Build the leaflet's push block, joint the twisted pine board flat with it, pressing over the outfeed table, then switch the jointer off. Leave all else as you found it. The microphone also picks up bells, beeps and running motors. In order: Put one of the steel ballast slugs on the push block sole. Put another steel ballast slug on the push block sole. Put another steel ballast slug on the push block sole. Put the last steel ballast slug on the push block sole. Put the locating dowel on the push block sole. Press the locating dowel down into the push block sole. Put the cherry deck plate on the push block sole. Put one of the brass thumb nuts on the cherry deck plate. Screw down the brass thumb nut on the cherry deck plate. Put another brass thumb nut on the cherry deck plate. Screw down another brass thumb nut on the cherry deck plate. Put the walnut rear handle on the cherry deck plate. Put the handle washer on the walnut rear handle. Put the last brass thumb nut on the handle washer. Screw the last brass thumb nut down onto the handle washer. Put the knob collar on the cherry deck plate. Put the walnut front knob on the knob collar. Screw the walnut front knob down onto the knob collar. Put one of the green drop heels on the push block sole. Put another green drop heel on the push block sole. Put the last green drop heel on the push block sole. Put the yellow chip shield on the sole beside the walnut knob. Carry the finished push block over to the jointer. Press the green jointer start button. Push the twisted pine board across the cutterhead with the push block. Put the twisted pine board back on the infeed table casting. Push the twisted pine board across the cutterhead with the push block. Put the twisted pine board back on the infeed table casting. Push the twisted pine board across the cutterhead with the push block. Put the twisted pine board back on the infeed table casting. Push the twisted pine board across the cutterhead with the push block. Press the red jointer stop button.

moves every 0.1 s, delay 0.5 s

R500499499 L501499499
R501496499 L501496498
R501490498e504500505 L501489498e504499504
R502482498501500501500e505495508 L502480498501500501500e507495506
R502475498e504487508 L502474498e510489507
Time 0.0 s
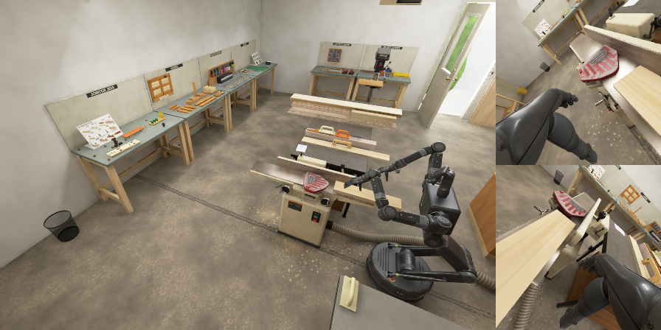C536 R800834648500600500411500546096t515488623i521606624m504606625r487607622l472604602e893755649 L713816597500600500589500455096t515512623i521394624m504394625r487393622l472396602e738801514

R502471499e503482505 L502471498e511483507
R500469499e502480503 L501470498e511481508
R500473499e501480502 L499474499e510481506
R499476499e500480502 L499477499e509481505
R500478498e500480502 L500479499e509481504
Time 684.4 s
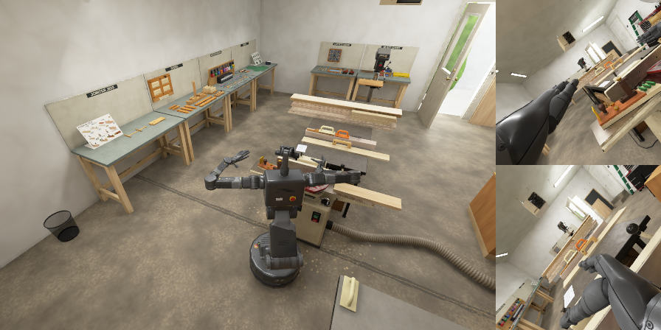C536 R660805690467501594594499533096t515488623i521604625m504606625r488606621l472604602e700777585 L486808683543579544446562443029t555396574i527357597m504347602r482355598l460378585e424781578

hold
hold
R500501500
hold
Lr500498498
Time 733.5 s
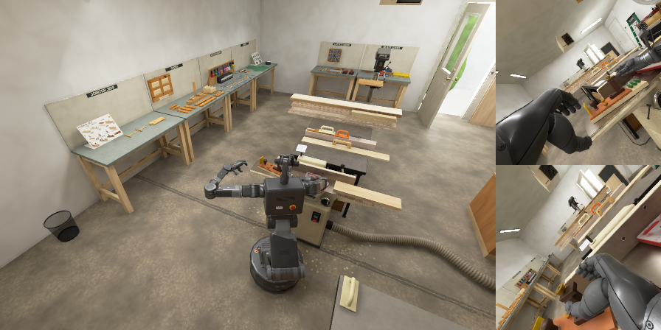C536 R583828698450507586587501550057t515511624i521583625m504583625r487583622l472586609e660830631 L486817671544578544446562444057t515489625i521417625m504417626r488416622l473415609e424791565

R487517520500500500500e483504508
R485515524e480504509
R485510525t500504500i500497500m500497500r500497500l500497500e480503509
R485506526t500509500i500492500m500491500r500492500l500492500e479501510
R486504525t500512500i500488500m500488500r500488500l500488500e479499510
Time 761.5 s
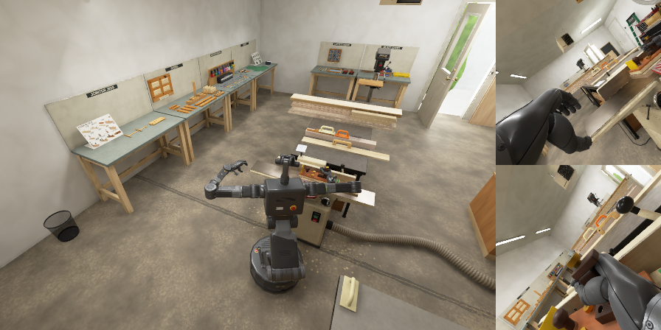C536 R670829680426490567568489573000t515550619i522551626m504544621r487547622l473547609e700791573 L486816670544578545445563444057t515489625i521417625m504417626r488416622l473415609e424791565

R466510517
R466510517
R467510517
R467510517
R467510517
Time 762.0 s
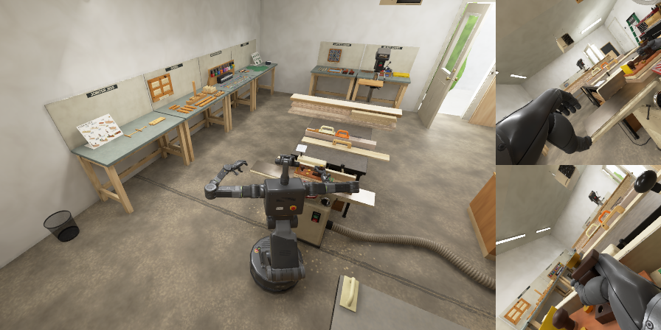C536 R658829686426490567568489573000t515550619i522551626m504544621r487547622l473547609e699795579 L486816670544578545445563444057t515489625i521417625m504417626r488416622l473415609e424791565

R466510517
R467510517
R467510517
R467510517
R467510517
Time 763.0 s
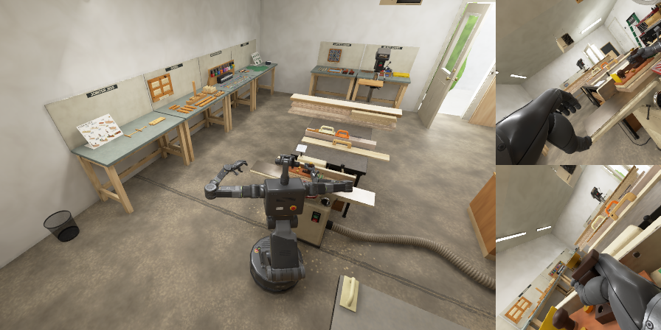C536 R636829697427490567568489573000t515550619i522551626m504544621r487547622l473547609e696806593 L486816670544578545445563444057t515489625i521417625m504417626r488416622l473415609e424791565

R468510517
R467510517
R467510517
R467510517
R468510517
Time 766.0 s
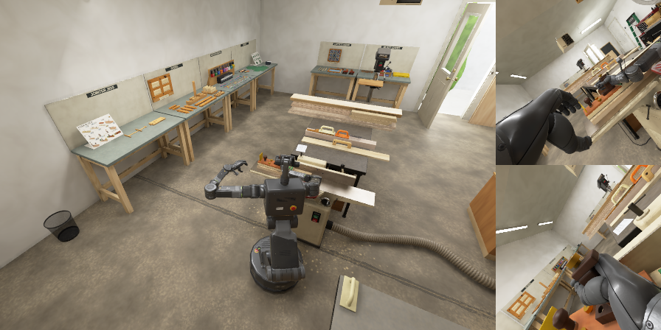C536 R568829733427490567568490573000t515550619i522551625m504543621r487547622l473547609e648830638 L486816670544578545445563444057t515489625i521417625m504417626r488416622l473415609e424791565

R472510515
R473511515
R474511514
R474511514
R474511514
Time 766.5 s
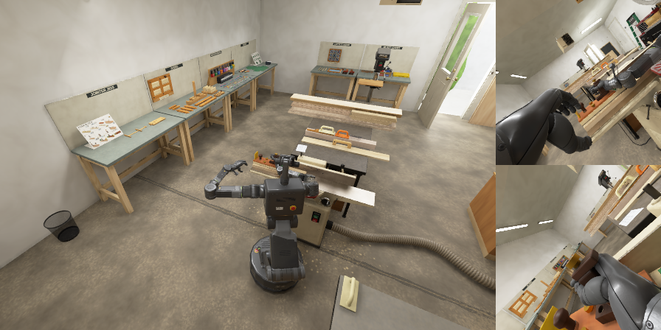C536 R556829739426490567567490573000t515550619i522551625m504543621r487547622l473547609e634830642 L486816670544578545445563444057t515489625i521417625m504417626r488416622l473415609e424791565

R474511514
R474512514
R476512512
R477512511
R481512508
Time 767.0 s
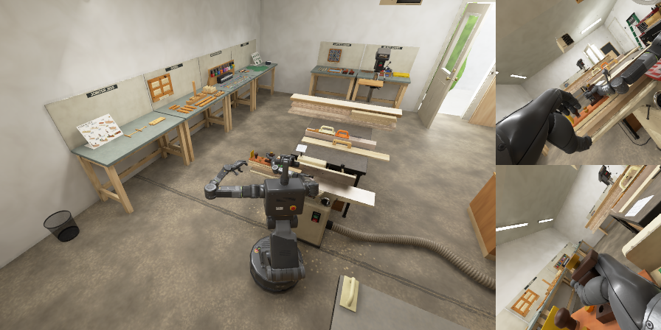C536 R545828745426488566567492574000t515550619i522551625m504543621r487547622l472547609e620829644 L486816670544578545445563444057t515489625i521417625m504417626r488416622l473415609e424791565

R486512504
R492511499
hold
hold
hold
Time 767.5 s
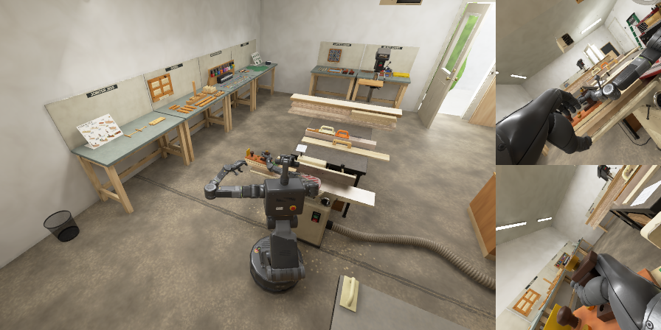C536 R533828752426487566567495574000t515549619i522550625m504543621r487547622l472547609e600824645 L486816669544578545445563444057t515489625i521417625m504417626r488416622l473415609e424791565

hold
hold
hold
hold
hold
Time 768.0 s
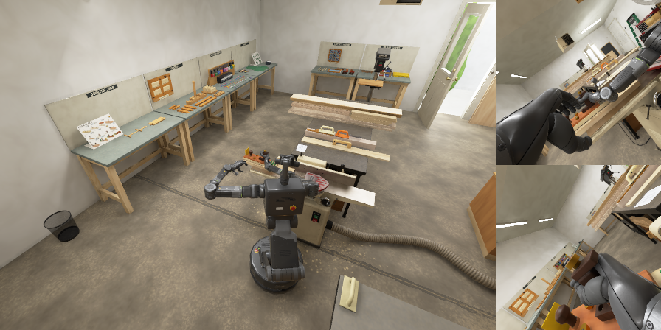C536 R530829754427490567568491573000t515550619i522550625m504543621r487547622l473547609e588820642 L486816670544578545445563444057t515489625i521417625m504417626r488416622l473415609e424791565

hold
hold
hold
hold
hold
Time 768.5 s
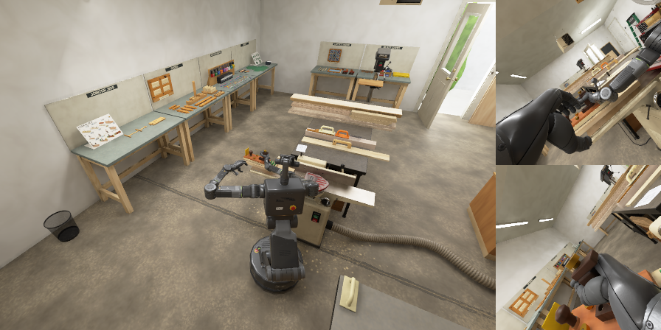C536 R530829754427489567568491573000t515550619i522550625m504543621r487547622l473547609e588820642 L486816670544578545445563444057t515489625i521417625m504417626r488416622l473415609e424791565

hold
hold
hold
hold
hold
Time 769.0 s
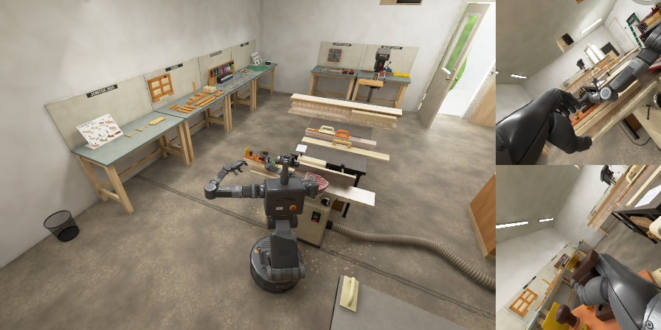C536 R530829754427489567568491573000t515550619i522550625m504543621r487547622l473547609e588820642 L486816670544578545445563444057t515489625i521417625m504417626r488416622l473415609e424791565

hold
hold
hold
hold
hold
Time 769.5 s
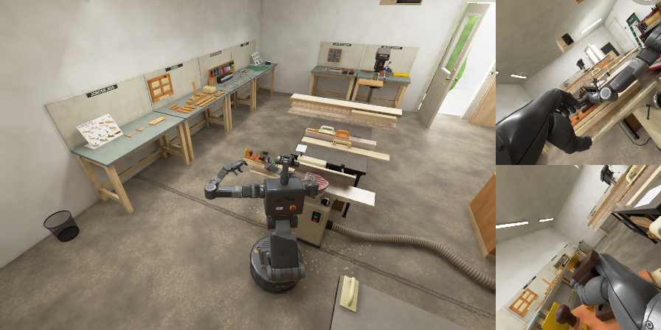C536 R530829754427489567568491573000t515550619i522550625m504543621r487547622l473547609e588820642 L486816670544578545445563444057t515489625i521417625m504417626r488416622l473415609e424791565

hold
hold
hold
R500510493
R497509486
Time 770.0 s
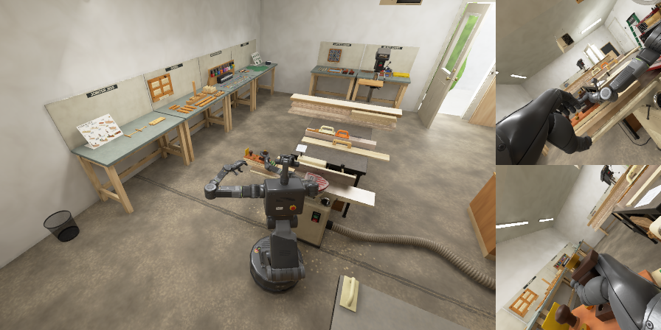C536 R530829754427489567568491573000t515550619i522550625m504543621r487547622l473547609e588820642 L486816670544578545445563444057t515489625i521417625m504417626r488416622l473415609e424791565

R492509477504497507500
R487509469
R485509464
R485509462503499508500
R485509463
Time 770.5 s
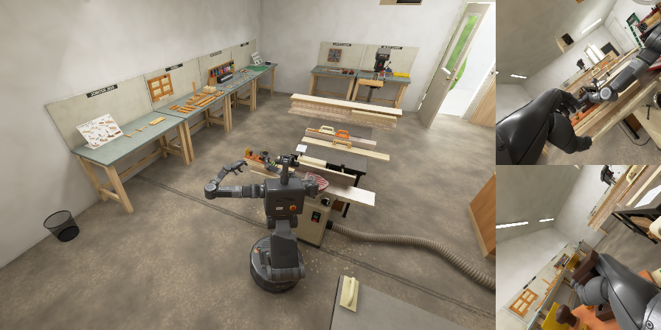C536 R530829754427490567568491573000t515550619i522550625m504543621r487547622l473547609e588820642 L486816670544578545445563444057t515489625i521417625m504417626r488416622l473415609e424791565

R485510465502500508500
R486510466
R486510467502501508500
R487510469
R491511478501501508500
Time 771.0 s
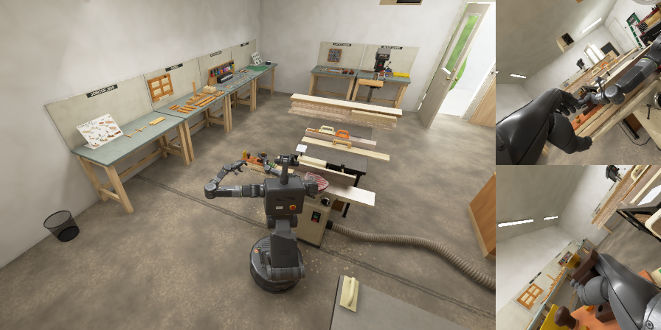C536 R524829742423489563564489576000t515550619i522551625m504543621r487547622l473548609e600829643 L486817671544578545446563444057t515489625i521417625m504417626r488416622l473415609e424791565

R497511490
R500511497500502509500
hold
hold
hold
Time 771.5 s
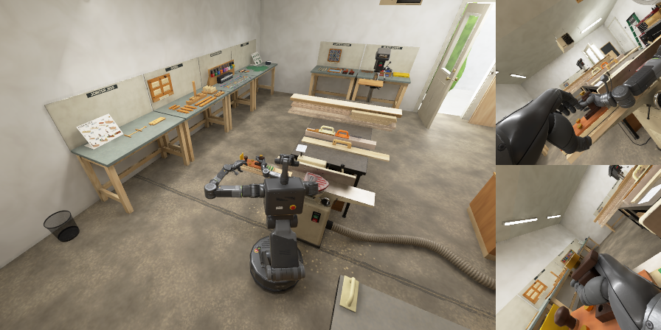C536 R517829729422488561562487577000t515550619i522550625m504543621r487547622l473548609e603835640 L486817670544578545445562444057t515489625i521417625m504417626r488416622l473415609e424791565

hold
hold
hold
hold
hold
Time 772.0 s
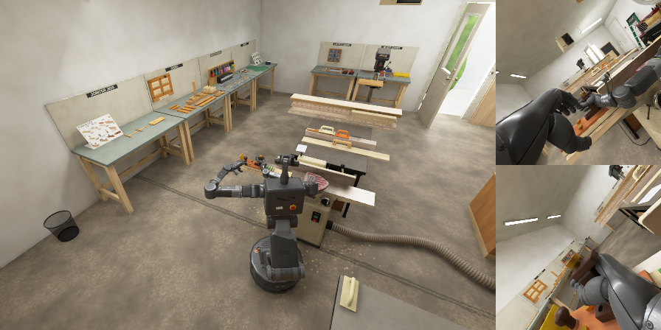C536 R517829729422488561562487577000t515550619i522551625m504543621r487547622l473548609e603836639 L486817670544578545445563444057t515489625i521417625m504417626r488416622l473415609e424791565

hold
hold
hold
hold
hold
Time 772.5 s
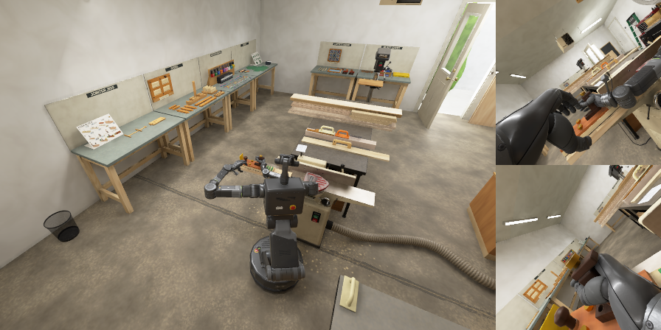C536 R517829729422488561562487577000t515550619i522551625m504543621r487547622l473548609e603836639 L486817670544578545445563444057t515489625i521417625m504417626r488416622l473415609e424791565

hold
hold
hold
hold
hold
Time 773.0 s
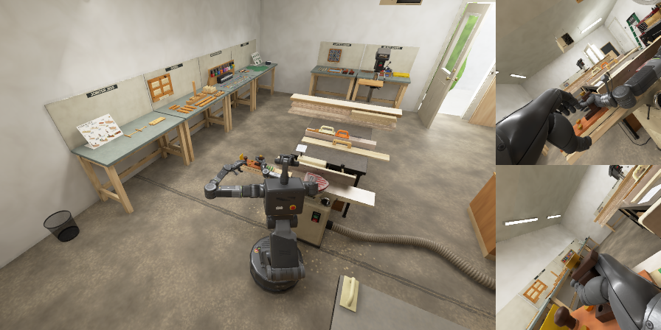C536 R517829729422488561562487577000t515550619i522551625m504543621r487547622l473548609e603836639 L486817670544578545445563444057t515489625i521417625m504417626r488416622l473415609e424791565

hold
hold
hold
hold
hold
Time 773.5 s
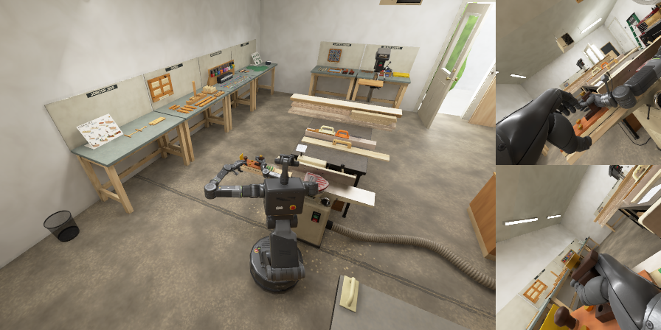C536 R517829729422488561562487577000t515550619i522551625m504543621r487547622l473548609e603836639 L486817670544578545445563444057t515489625i521417625m504417626r488416622l473415609e424791565

hold
hold
hold
hold
hold
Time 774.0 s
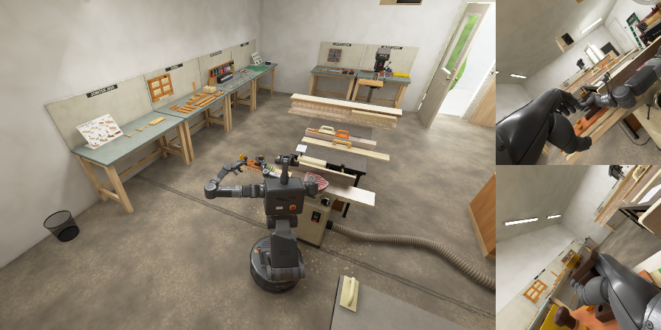C536 R517829729422488561562487577000t515550619i522551625m504543621r487547622l473548609e603836639 L486817670544578545445563444057t515489625i521417625m504417626r488416622l473415609e424791565

hold
hold
hold
hold
hold
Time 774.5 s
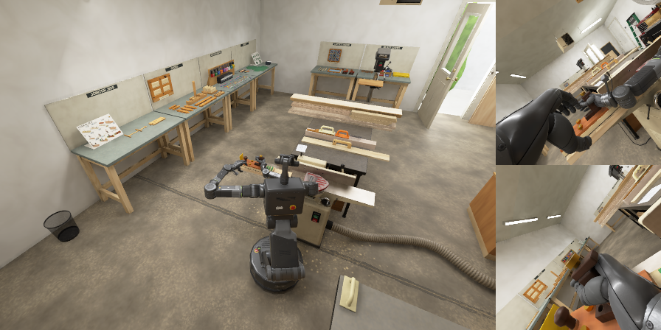C536 R517829729422488561562487577000t515550619i522551625m504543621r487547622l473548609e603836639 L486817670544578545445563444057t515489625i521417625m504417626r488416622l473415609e424791565

hold
hold
hold
hold
hold
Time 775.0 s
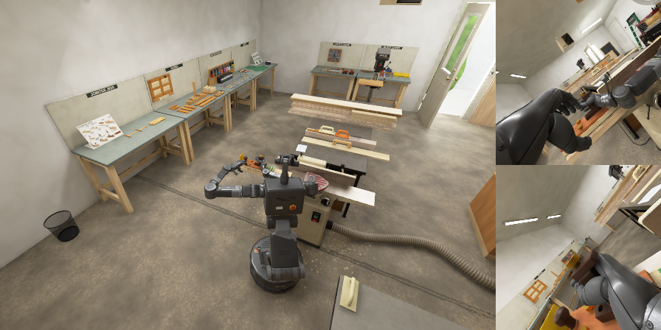C536 R517829729422488561562487577000t515550619i522551625m504543621r487547622l473548609e603836639 L486817670544578545445563444057t515489625i521417625m504417626r488416622l473415609e424791565

hold
hold
hold
hold
hold
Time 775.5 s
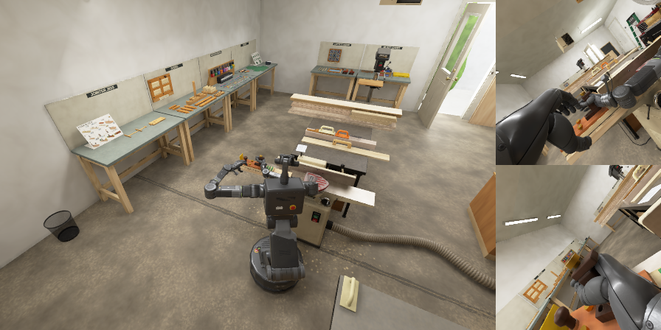C536 R517829729422488561562487577000t515550619i522551625m504543621r487547622l473548609e603836639 L486817670544578545445563444057t515489625i521417625m504417626r488416622l473415609e424791565

hold
hold
hold
hold
hold
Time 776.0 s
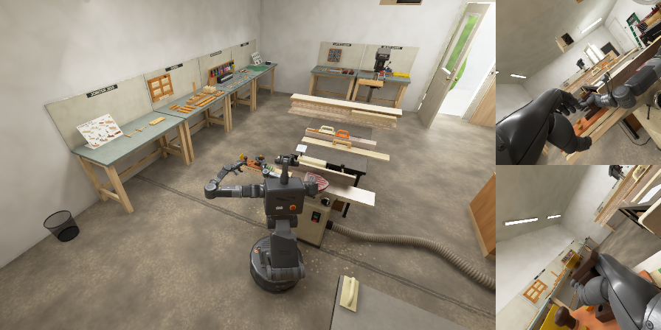C536 R517829729422488561562487577000t515550619i522551625m504543621r487547622l473548609e603836639 L486817670544578545445563444057t515489625i521417625m504417626r488416622l473415609e424791565

hold
hold
hold
hold
hold
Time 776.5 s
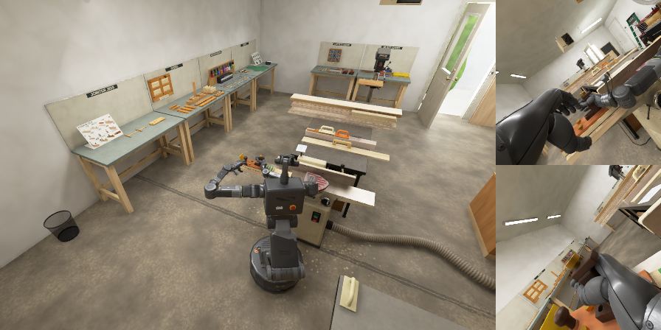C536 R517829729422488561562487577000t515550619i522551625m504543621r487547622l473548609e603836639 L486817670544578545445563444057t515489625i521417625m504417626r488416622l473415609e424791565

hold
hold
hold
hold
hold
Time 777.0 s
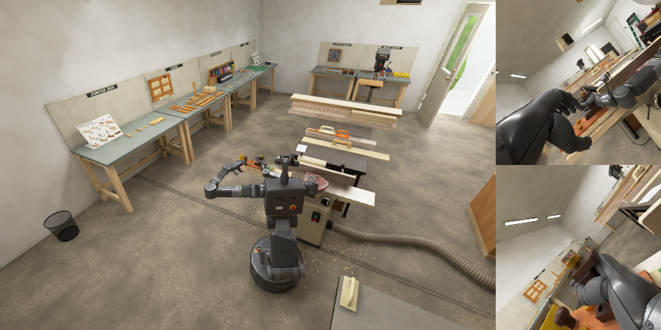C536 R517829729422488561562487577000t515550619i522551625m504543621r487547622l473548609e603836639 L486817670544578545445563444057t515489625i521417625m504417626r488416622l473415609e424791565

hold
hold
hold
hold
Re493499499
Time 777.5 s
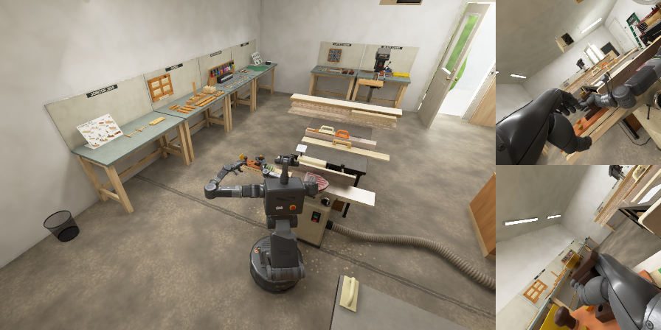C536 R517829729422488561562487577000t515550619i522551625m504543621r487547622l473548609e603836639 L486817670544578545445563444057t515489625i521417625m504417626r488416622l473415609e424791565

Re495490505
Re495485507
Re493484506
Re490485505
Re488484505
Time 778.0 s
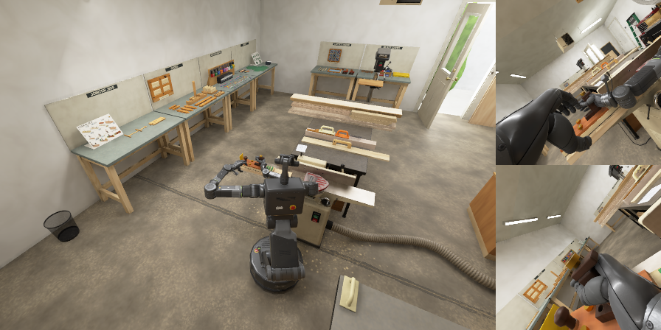C536 R517829729422488561562487577000t515550619i522551625m504543621r487547622l473548609e603836639 L486817670544578545445563444057t515489625i521417625m504417626r488416622l473415609e424791565

Re487485503
Re485486502
R499510495e483486501
Re481487499
Re482494497
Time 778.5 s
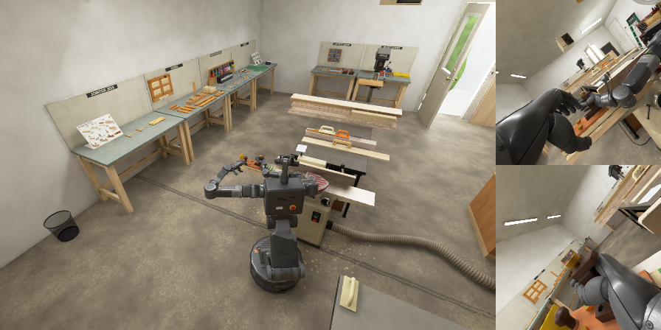C536 R517829729422488561562488577000t515550619i522551625m504543621r487547622l473548609e605825645 L486817670544578545445563444057t515489625i521417625m504417626r488416622l473415609e424791565

hold
hold
hold
hold
hold
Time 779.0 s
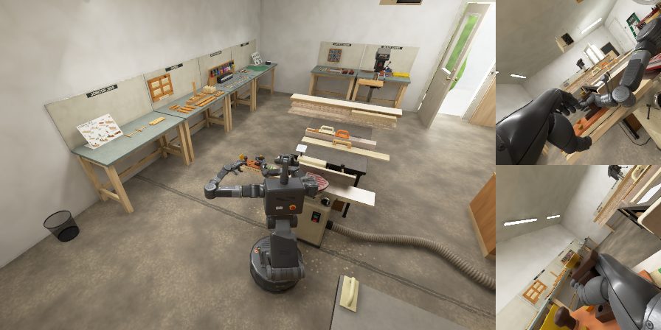C536 R517829729422488562563488577000t515550619i522551625m504543621r487547622l473548609e602812649 L486817670544578545445563444057t515489625i521417625m504417626r488416622l473415609e424791565

hold
hold
hold
hold
hold
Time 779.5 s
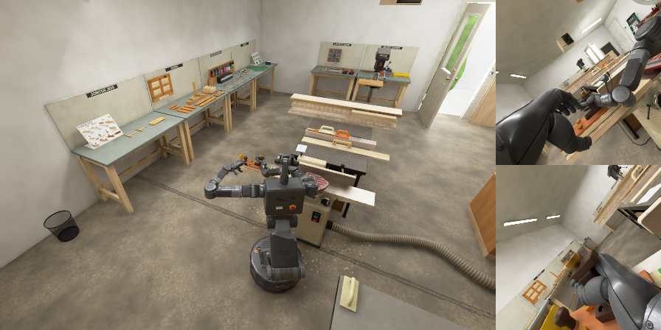C536 R517829729422488562563488577000t515550619i522551625m504543621r487547622l473548609e601810649 L486817670544578545445563444057t515489625i521417625m504417626r488416622l473415609e424791565

hold
hold
hold
hold
hold
